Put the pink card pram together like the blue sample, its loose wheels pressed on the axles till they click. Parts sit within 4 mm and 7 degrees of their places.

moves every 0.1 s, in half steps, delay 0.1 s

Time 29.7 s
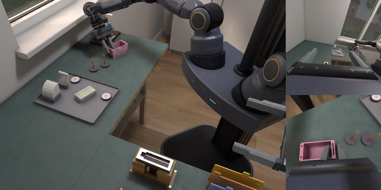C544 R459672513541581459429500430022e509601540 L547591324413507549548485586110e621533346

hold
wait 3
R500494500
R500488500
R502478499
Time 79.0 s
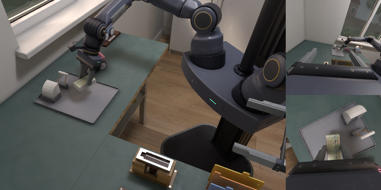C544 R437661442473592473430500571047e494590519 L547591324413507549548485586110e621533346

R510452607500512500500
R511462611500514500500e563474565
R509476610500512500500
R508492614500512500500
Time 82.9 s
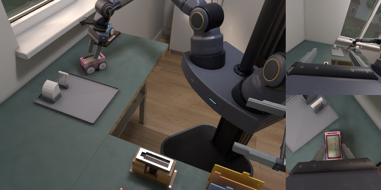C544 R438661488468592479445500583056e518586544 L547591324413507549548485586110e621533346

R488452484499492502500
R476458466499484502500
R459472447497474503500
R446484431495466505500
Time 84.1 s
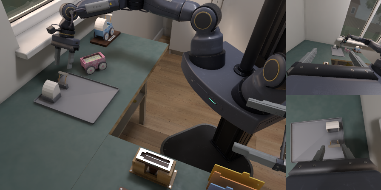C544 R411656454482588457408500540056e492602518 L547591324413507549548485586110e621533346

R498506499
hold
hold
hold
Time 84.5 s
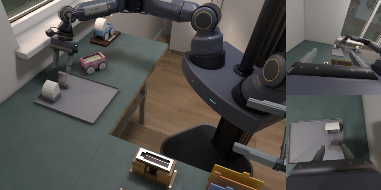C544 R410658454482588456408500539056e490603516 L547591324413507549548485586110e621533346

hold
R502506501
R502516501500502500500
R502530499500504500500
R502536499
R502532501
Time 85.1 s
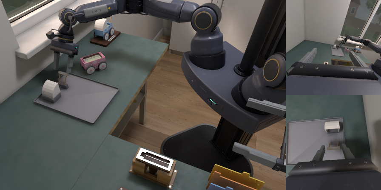C544 R410661454481588457408500540056e490605516 L547591324413507549548485586110e621533346

R501522502
R501510502
hold
hold
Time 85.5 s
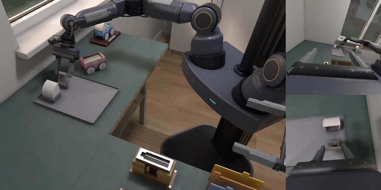C544 R410667454481588457409500540056e490608516 L547591324413507549548485586110e621533346

R502498501500500500460
R502498501500500500460
R502498501500500500460
hold
R502498501500500500460
R502498501500500500490
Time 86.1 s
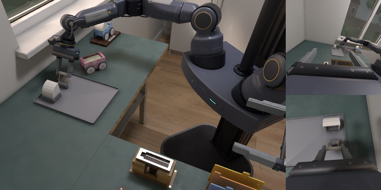C544 R410667454481588457409500541047e490608516 L547591324413507549548485586110e621533346

R502498501500500500490
R502498501500500500490
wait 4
R502492501
R502484501
R502472501
R503464503
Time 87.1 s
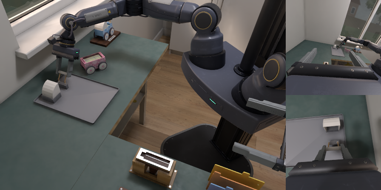C544 R410665454481588457409500541047e490607516 L547591324413507549548485586110e621533346

R503458503
R506454508500502500500
R520452518500506500500e515476527
R534450536500512500500e526472547
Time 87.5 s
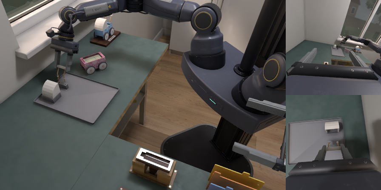C544 R410657454481588457409500541047e491603517 L547591324413507549548485586110e621533346

R551444556502520499500
R565446566502526499500
R575456575502528499500
R578472580503530497500
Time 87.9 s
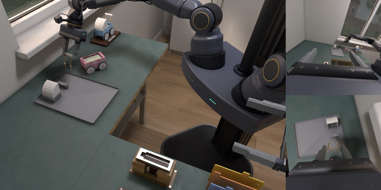C544 R420646465475589461415500553047e501593530 L547591324413507550548485586110e621533346

R579486582503532497500
R581500583501532496500
R582510585501532496500e593462553
R579516580501530496500
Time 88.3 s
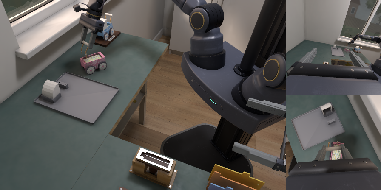C544 R437643481469590469430500571047e519581544 L547591324413507550548485586110e621533346

R565522566503524497500
R549526549503518497500
R527522528501510498500
R511516511
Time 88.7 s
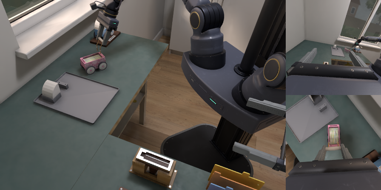C544 R451648495466591477444500583047e534575550 L547591324413507549548485586110e621533346

R503508503
R502504501
hold
hold
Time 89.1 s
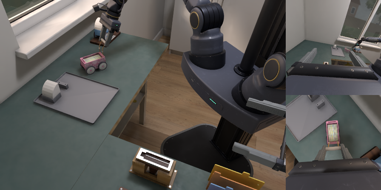C544 R452650497466591477445500584047e536576551 L547591324413507549548485586110e621533346

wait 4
R502500501
R502502501
R502506501
R502508499
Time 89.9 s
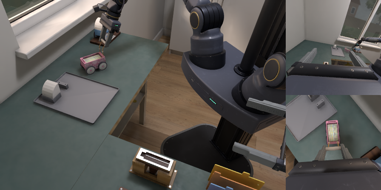C544 R452651497466591477445500583047e536576551 L547591324413507549548485586110e621533346

R502508499
R502504501
R500502500
hold
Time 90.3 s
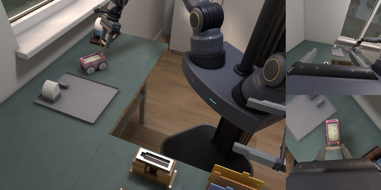C544 R452652496466591477445500583047e535577551 L547591324413507549548485586110e621533346

R502500501
hold
R502498501
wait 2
R502502501
R502506501
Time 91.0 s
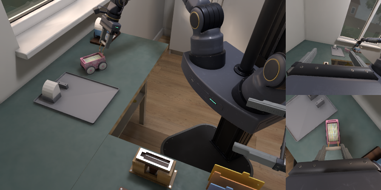C544 R452653496466591477445500583047e535577551 L547591324413507549548485586110e621533346

R502510501
R502512501
R502512499
R502510499
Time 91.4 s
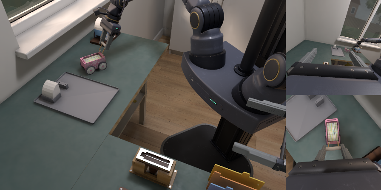C544 R452655497466591477445500583047e535578551 L547591324413507549548485586110e621533346

R502508501
R502504501500500500510
hold
hold
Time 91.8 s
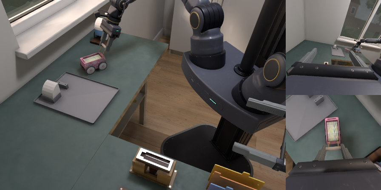C544 R452657496466591477445500583047e534579551 L547591324413507549548485586110e621533346

hold
hold
hold
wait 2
R502490501
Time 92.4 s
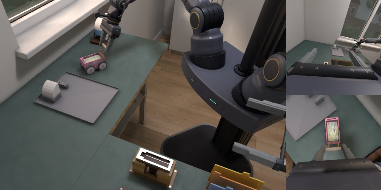C544 R452657496466591477445500584057e534579551 L547591324413507549548485586110e621533346

R502480501
R502464501
R501452498500500500508e509482496
R494448492500498500500e502484494
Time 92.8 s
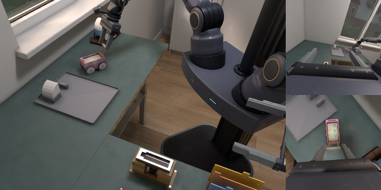C544 R452651496466591477445500583057e535577551 L547591324413507549548485586110e621533346

R484452481500496500500e486490490
R465464455500490500500
R449480430499482502500
R435492413499478502500
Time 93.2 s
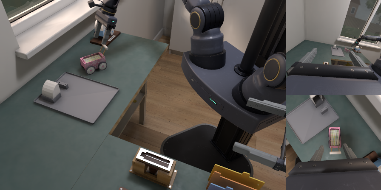C544 R447643490467591475441500580065e532575548 L547591324413507549548485586110e621533346

R433498411499478502500
R431502406498476501500
R430506408498476501500
R432510408499478504500
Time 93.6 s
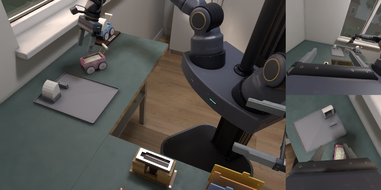C544 R432643471471591469428501569065e513581539 L547591324413507549548485586110e621533346

R431514410499478504500
R431518410497478503500
R431522410498478501500
R431526410499478504500
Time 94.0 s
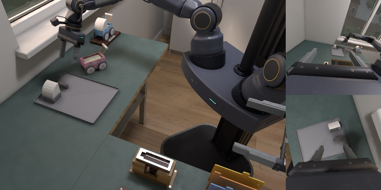C544 R416647452476590463417501556065e496591523 L547591324413507549548485586110e621533346

R434528415499478504500
R444534426499482504500
R454534440499486502500
R474526468499492502500
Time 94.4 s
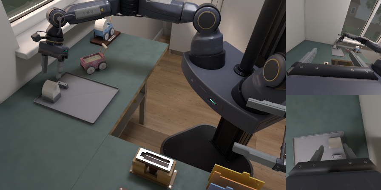C544 R403654435481589459410500543065e484600500 L547591324413507549548485586110e621532346

R489518487
R498508501499500502500
R499502502
hold
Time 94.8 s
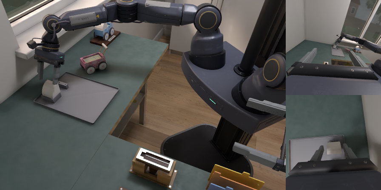C544 R400657432481589458409500541065e482604491 L547591324413507549548485586110e621532346

hold
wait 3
R503498503
hold
hold
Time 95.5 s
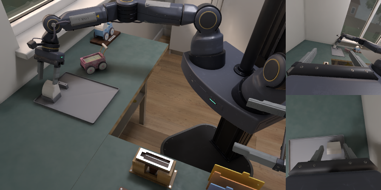C544 R401657432481589458409500541065e482604491 L547591324413507549548485586110e621532346

hold
R501506502
R501518502
R501532502
R502540501
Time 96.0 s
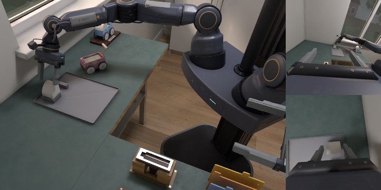C544 R400659432481589458409500541065e482605491 L547591324413507549548485586110e621532346

R502546501
R501544502
R501536502
R502522501
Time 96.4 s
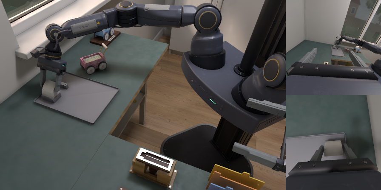C544 R400670433481589458409500541065e482611491 L547591324413507549548485586110e621532346

R502510499
hold
hold
R502498501500500500497
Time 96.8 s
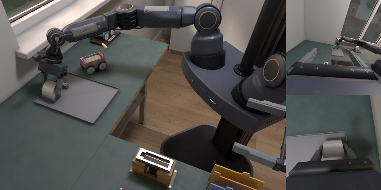C544 R400672433481589458409500541065e482612490 L547591324413507549548485586110e621532346

R502498501500500500496
hold
hold
R502498501500500500497
hold
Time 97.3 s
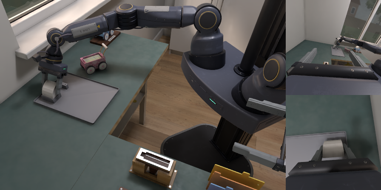C544 R400672432481589458409500541058e482612490 L547591324413507549548485586110e621532346

R502498501500500500497
hold
R501498502498500499497
hold
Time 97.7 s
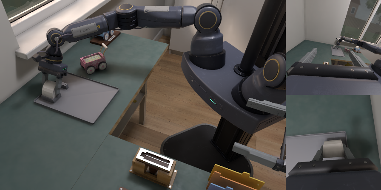C544 R400672432481589458409500541055e482612490 L547591324413507549548485586110e621532346

hold
hold
R502494501
R502488501
R502476501
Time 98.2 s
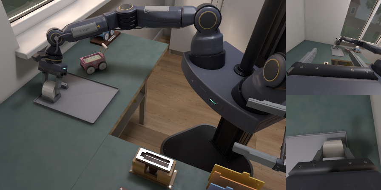C544 R400671433482589458409501541055e482612490 L547591324413507549548485586110e621532346

R502466501
R502460501
R505458504502500501500
R510456517506504500500
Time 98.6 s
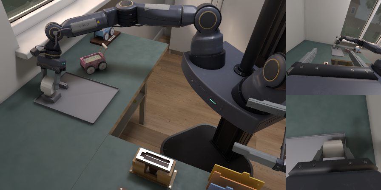C544 R400665433482589458409501541055e482609491 L547591324413507549548485586110e621532346

R516460533509510496500
R525462551515516492500
R535464568520522487500
R542466580525526486500
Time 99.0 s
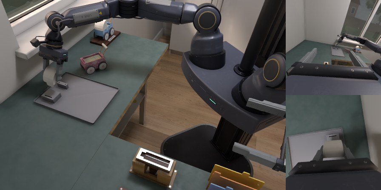C544 R404657440482593468413500549055e483601497 L547591324413507549548485586110e621532346

R543470583525526484500
R546474581524528482500e515466529
R546478581522528479500
R546484581522528479500
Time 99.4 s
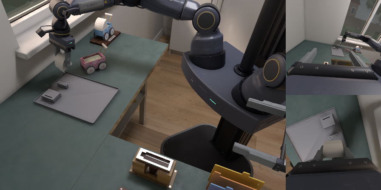C544 R414651457489598487424500565055e487592505 L547591324413507549548485586110e621533346

R547486584522528479500
R548492580520526479500
R544498572516524480500
R536506558513520483500
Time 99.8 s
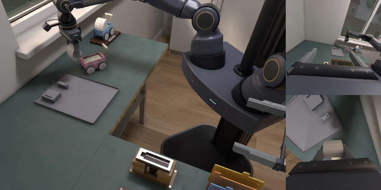C544 R423649473503600502438500578055e490586510 L547591324413507549548485586110e621533346

R524512540510514486500
R515512521
R506508508
R503504503
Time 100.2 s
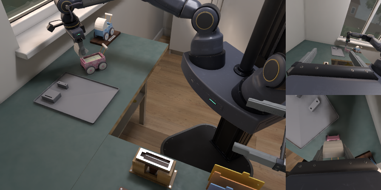C544 R428651481511599507445500584055e491586512 L547591324413507549548485586110e621533346

R502502501
hold
hold
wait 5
R502500501
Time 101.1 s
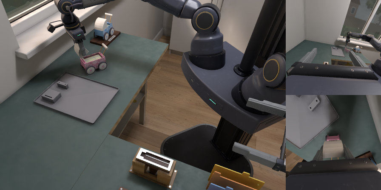C544 R428652481511599507445500583055e491587512 L547591324413507549548485586110e621533346

R502500499
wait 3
R502500501
R502504501500502500500
R504510501
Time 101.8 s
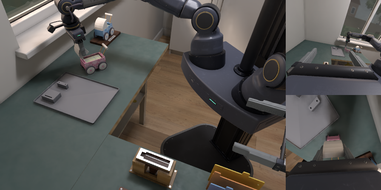C544 R428652480511599507445500583055e491587512 L547591324413507549548485586110e621533346

R503514503501500498500
R503514503
R502510501
R502504501
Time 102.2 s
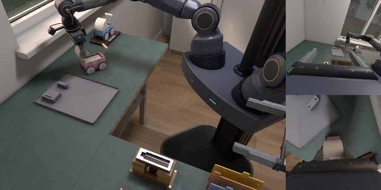C544 R428655481512599507445501584055e490588512 L547591324413507549548485586110e621533346

R502502501
R504500501499500504500
R506500502495500509500
R507500506489500516500
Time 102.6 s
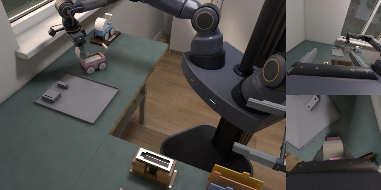C544 R428656480511599507445500584055e491588513 L547591324413507549548485586110e621533346

R507502506484500520500
R509502507483500524500
R509502507483500524500
R509500505486500519500
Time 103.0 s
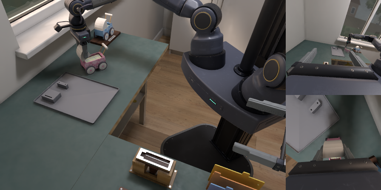C544 R429656481497600498445500584055e497586523 L547591324413507549548485586110e621533346

R506500502493500510500
R504498501496500505500
R502498501
hold
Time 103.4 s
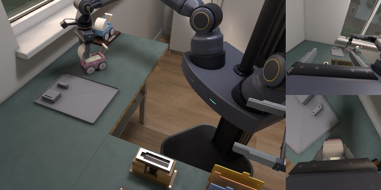C544 R430656482487599491445500584055e502585529 L547591324413507549548485586110e621533346

hold
R504500501496500505500
R505502504492500512500e520506526
R507504506486500521500
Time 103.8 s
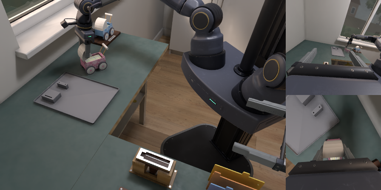C544 R430657482486599490445500584055e503585530 L547591324413507549548485586110e621533346

R509508507480500528500
R509510507480500528500
R509512505483500524500
R506512502489500516500
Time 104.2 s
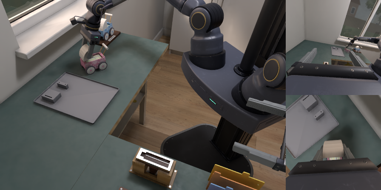C544 R432658483469593479445501584055e512586540 L547591324413507550548485586110e621533346

R504514499
R502512499
R502508501500500500510
hold
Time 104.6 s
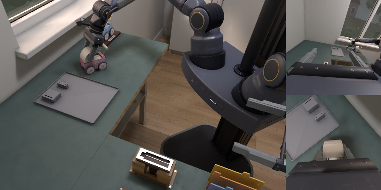C544 R432661483463589475445500584055e515588543 L547591324413507549548485586110e621533346

R502500501
hold
hold
hold
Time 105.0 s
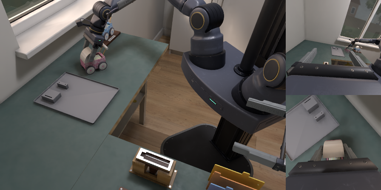C544 R432662483463589475445500584065e515589543 L547591324413507549548485586110e621533346

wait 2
R502490501
R502480501
R502464501
R502450501
R502442501
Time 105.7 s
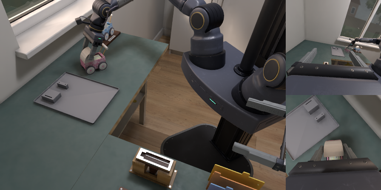C544 R432658483463589475445500584065e516587543 L547591324413507549548485586110e621533346

R504442499e510478501
R513438499
R527438499
R551432497
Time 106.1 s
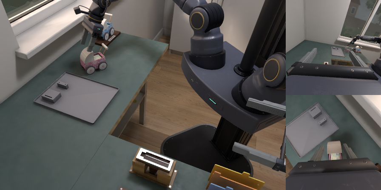C544 R433646483463589475445500584065e518581543 L547591324413507549548485586110e621533346

R567434498
R561448498
R542466499
R521484500
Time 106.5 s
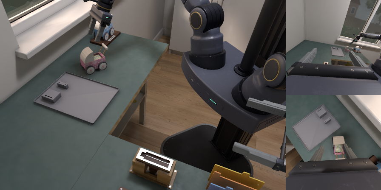C544 R445633482462589475445500584065e530569544 L547591324413507549548485586110e621533346

R510492501
hold
hold
hold
